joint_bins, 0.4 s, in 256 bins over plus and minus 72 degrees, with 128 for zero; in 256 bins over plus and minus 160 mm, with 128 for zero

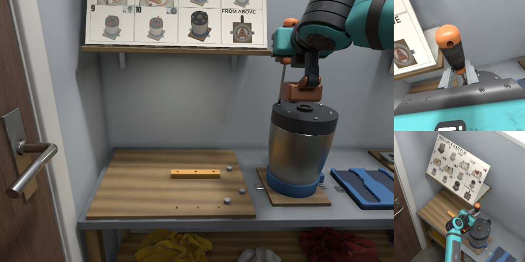R joints -55 -27 118 -57 46 -114, 440 312 348, 88 22 -42, 24 -97 0, 26. Base. Camera -269 351 451, 89 22 -41, 25 -97 3

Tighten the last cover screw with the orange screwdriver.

122 133 125 120 148 144 37 128 128 128
